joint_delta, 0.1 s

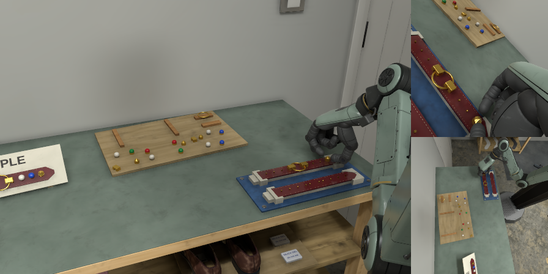R joints 56 16 114 32 -106 -42, 443 -342 873, 0 0 -100, 100 3 0, 8, tips 22 37 129, 23 76 131, 8 52 88, -13 48 79. Torso joints 577. Base. Camera -10 431 1393, 68 -56 -48, -64 -77 -1

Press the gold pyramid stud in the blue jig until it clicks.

R504504511504486505501t500499500i500500500m499500501r500500501 B500500500
